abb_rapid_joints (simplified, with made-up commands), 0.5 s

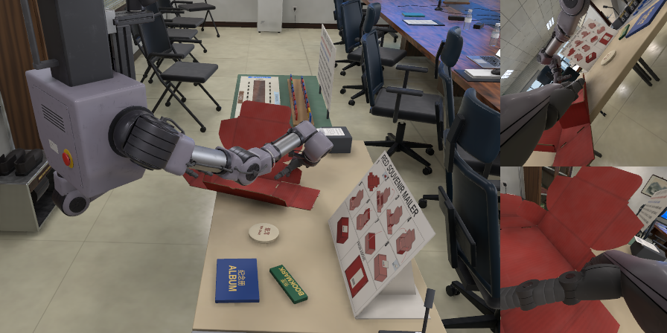R joints 54 -6 42 31 -80 -44, 669 -102 824, -19 12 -97, 62 79 -2, 96, tips 98 -21 81, 25 100 125, 5 153 102, -20 144 97, -44 122 85. L joints -12 2 134 42 -79 -54, 400 148 826, 34 -17 -93, -45 83 -32, 30, tips 56 -104 75, 30 -143 97, 5 -153 102, -20 -145 98, -44 -123 85. Torso joints 396. Base. Camera -440 -1055 1664, 60 64 -47, 73 -68 1
T_ROB_R: MoveAbsJ [54.1,-5.6,42.4,31.0,-80.2,-44.3], v10, fine, tool0;
T_ROB_R: g_MoveTo 96.0;
T_ROB_R: Set_thumb [97.5,-20.9,81.1];
T_ROB_R: Set_index [25.4,100.2,125.0];
T_ROB_R: Set_middle [5.0,153.2,102.1];
T_ROB_R: Set_ring [-20.1,144.4,97.2];
T_ROB_R: Set_little [-44.3,122.1,85.2];
T_ROB_L: MoveAbsJ [-12.1,2.0,133.5,41.6,-78.7,-54.3], v10, fine, tool0;
T_ROB_L: g_MoveTo 29.7;
T_ROB_L: Set_thumb [55.9,-103.7,74.6];
T_ROB_L: Set_index [30.3,-143.5,96.6];
T_ROB_L: Set_middle [5.0,-153.4,102.1];
T_ROB_L: Set_ring [-20.1,-144.6,97.6];
T_ROB_L: Set_little [-44.5,-122.9,84.7];
Set_torso [395.6];
Set_base [0.0,0.0,0.0];

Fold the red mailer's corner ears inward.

T_ROB_R: MoveAbsJ [54.0,-5.6,42.5,31.0,-80.3,-44.3], v10, fine, tool0;
T_ROB_R: Set_thumb [97.4,-22.6,80.1];
T_ROB_R: Set_index [25.6,100.0,125.1];
T_ROB_R: Set_middle [5.0,153.7,101.3];
T_ROB_R: Set_ring [-20.2,144.4,97.2];
T_ROB_R: Set_little [-44.7,122.0,85.2];
T_ROB_L: MoveAbsJ [-6.6,15.9,124.3,56.5,-73.9,-56.2], v150, fine, tool0;
T_ROB_L: Set_thumb [55.9,-103.9,74.8];
T_ROB_L: Set_index [30.4,-142.8,96.5];
T_ROB_L: Set_middle [5.0,-152.6,102.5];
T_ROB_L: Set_ring [-20.2,-144.6,97.7];
T_ROB_L: Set_little [-44.1,-123.5,84.5];
Set_base [0.0,0.1,0.0];
